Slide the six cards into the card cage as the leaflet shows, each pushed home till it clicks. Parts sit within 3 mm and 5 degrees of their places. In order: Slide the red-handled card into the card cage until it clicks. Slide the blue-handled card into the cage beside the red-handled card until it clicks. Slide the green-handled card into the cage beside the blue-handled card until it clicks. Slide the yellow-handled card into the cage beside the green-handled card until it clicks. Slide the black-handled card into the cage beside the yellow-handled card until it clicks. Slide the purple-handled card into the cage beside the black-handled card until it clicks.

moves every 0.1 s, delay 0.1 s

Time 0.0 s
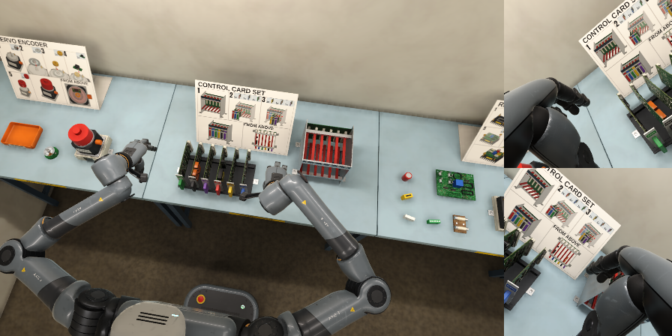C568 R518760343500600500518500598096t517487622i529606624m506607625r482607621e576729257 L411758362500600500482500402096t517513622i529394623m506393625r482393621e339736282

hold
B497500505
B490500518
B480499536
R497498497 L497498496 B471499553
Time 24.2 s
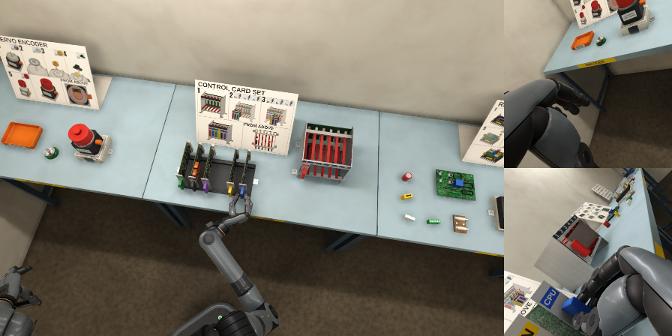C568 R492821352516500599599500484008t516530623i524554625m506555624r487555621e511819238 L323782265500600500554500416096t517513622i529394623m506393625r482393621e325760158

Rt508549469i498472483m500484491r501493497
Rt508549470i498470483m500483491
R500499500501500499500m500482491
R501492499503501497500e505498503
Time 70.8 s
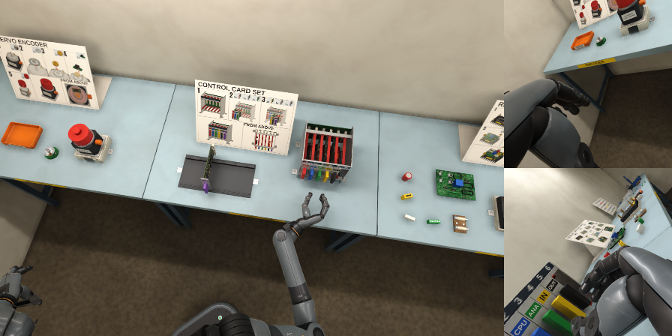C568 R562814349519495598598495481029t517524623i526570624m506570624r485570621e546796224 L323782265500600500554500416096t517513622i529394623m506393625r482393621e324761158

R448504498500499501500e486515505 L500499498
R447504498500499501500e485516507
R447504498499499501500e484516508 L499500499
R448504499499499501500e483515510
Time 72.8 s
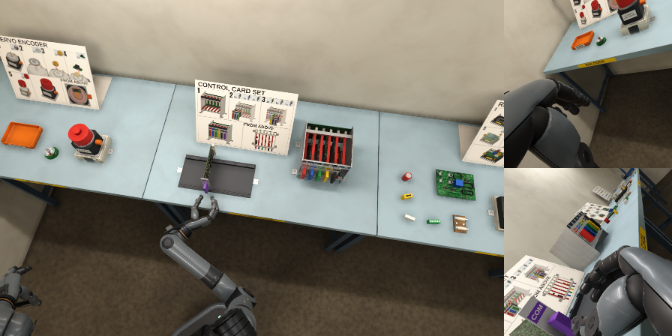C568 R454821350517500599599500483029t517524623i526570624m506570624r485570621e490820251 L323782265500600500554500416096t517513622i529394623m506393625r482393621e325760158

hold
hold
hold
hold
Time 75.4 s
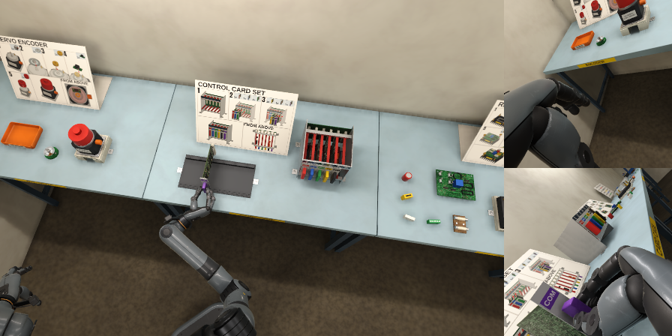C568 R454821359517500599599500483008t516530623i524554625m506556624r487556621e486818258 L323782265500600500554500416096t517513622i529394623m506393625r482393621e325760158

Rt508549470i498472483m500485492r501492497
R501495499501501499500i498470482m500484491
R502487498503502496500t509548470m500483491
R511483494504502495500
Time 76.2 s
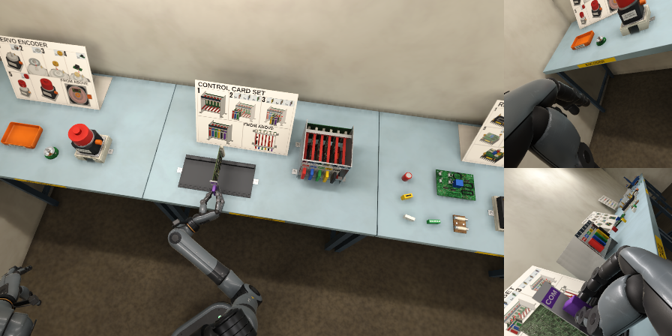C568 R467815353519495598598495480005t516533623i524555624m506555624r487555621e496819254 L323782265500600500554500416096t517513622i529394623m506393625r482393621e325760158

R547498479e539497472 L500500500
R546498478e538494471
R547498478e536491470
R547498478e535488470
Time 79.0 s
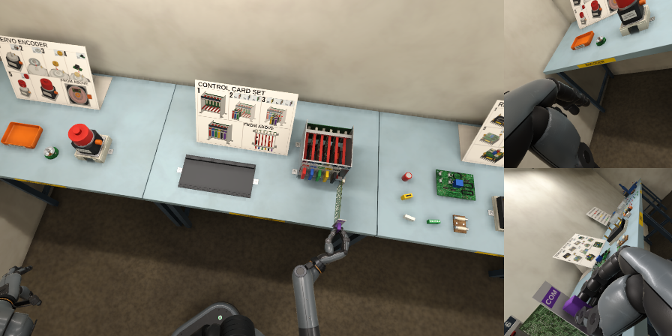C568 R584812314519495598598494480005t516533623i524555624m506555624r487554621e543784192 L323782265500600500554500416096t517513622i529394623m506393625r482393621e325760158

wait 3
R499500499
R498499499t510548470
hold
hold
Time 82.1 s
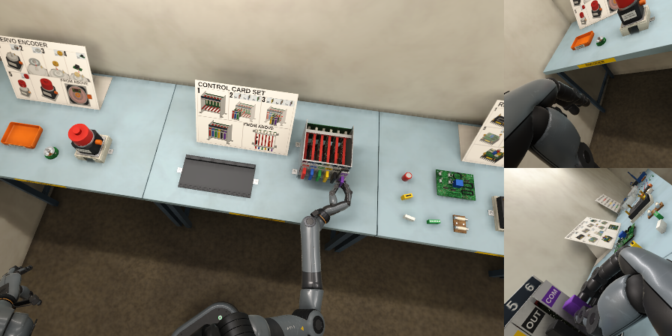C568 R592812362518495598598494482005t517533623i524555624m506554624r487554620e546796235 L323782265500600500554500416096t517513622i529394623m506393625r482393621e325760158

R502499512
R501499512
R502500516
R503500516501499500500
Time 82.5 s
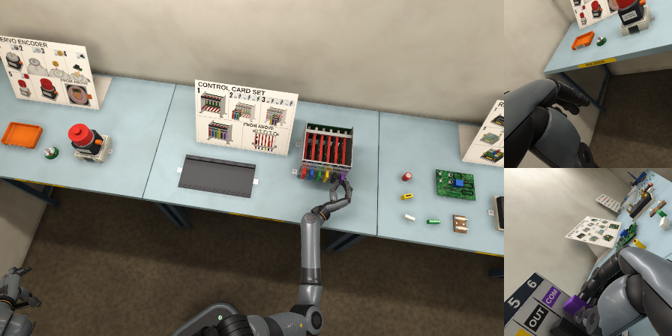C568 R593812365519495598598494481005t517533623i524554624m506554624r487553620e545796239 L323782264500600500554500416096t517513622i529394623m506393625r482393621e325760158

hold
R503500515
L502501504
hold
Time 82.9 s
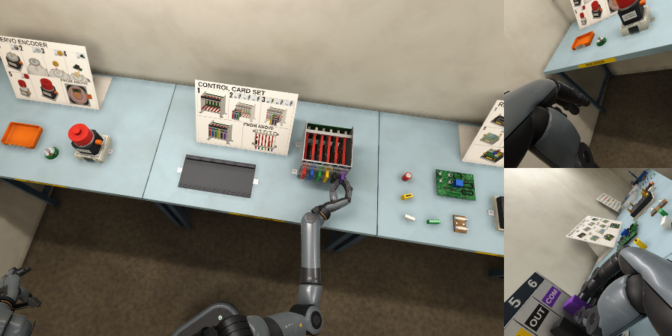C568 R593812365518495598598494482005t517533623i524554624m506554624r487553620e545796240 L323782264500600500554500416096t517513622i529394623m506393625r482393621e324760158

R502500516
R502500514500500500500t506540479i498477488m500489494r500496498
R502500508t501515496i499492497m500496498r500499499
R502500500t500499500i500501500m500501500r500501500 L502500506
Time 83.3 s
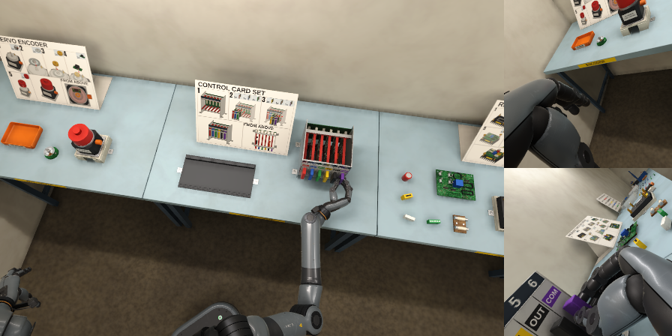C568 R593812365518496598598494482005t517533623i524555624m506554624r487553620e545796240 L322782264500600500554500416096t517513622i529394623m506393625r482393621e325760158

R502500497t500499500i500501500m500501500r500501500
R501500496t500498500i500501500m500501500r500502500
R499500489i500502500m500502500r500502500 L500500500
R499500482t500495500i501507500m500507500r499507500 L501500500
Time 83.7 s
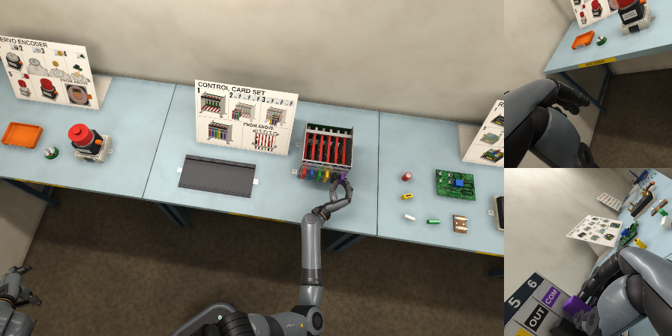C568 R592812364517495598598494483010t517530623i524557625m506556624r487555620e545796238 L323782265500600500555500416096t517513622i529394623m506393625r482393621e325760158

R498500472t500490500i501514499m500514500r499511501
R496499466t500487500i502517500m500517500r499514501 L501499501
R495500464i501514500m500514500r499513501e502495466
R494500467t500495500i501507500r499511500e501494469 L500500500
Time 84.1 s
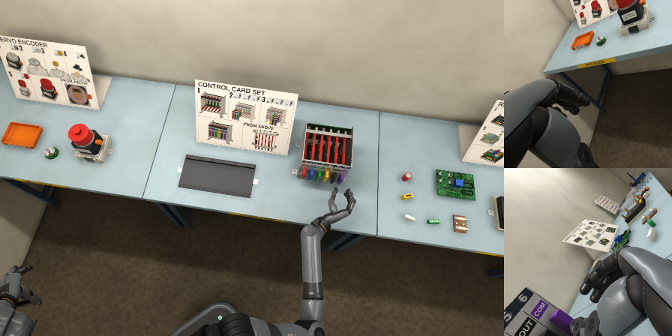C568 R591812351518495598598494482035t517520623i526572625m506571624r486568621e546796227 L323782265500600500554500416096t517513622i529394623m506393625r482393621e324761158

R495500475 L499501499
R496499484
R498500492
R498500499 L499500499
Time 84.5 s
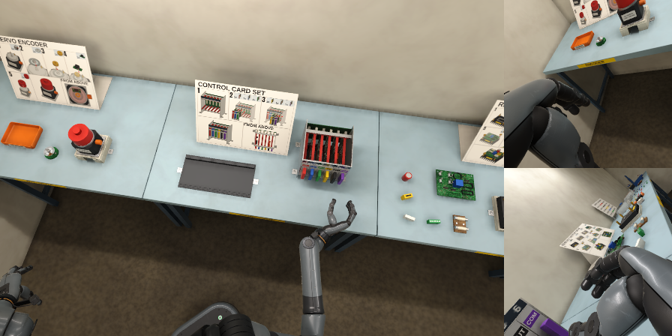C568 R589812341518495598598494482043t517516623i526576624m506576624r485576621e546793216 L323782265500600500554500416096t517513622i529394623m506393625r482393621e324761158

hold
hold
hold
hold
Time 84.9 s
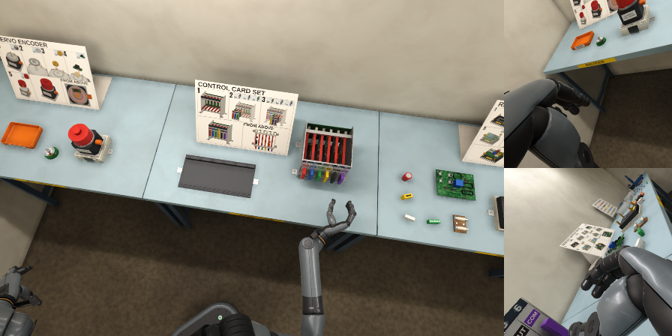C568 R589812341518495598598494482043t517516623i526576624m506576624r485577621e546794215 L323782265500600500554500416096t517513622i529394623m506393625r482393621e325760158

hold
hold
hold
hold
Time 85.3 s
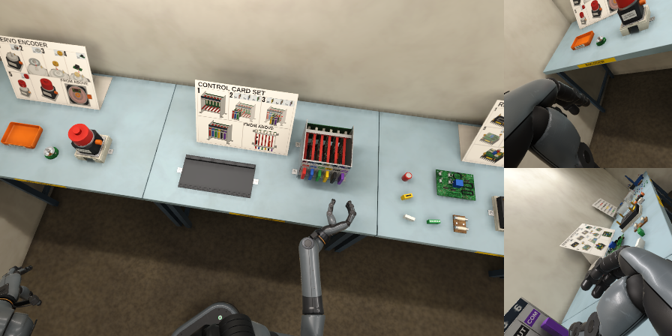C568 R589812341518495598598494482043t517516623i526576624m506576624r485577621e546794215 L323782265500600500554500416096t517513622i529394623m506393625r482393621e325760158

hold
hold
hold
hold
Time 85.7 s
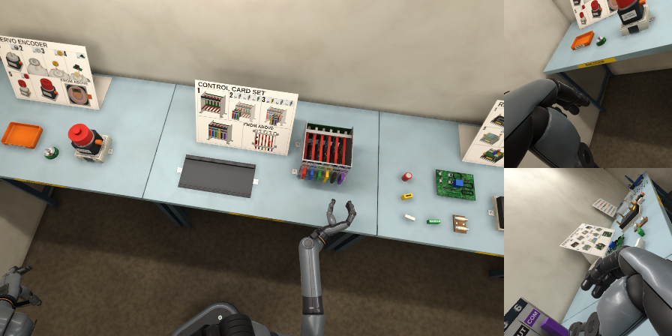C568 R589812341518495598598494482043t517516623i526576624m506576624r485577621e546794215 L323782265500600500554500416096t517513622i529394623m506393625r482393621e325760158

done
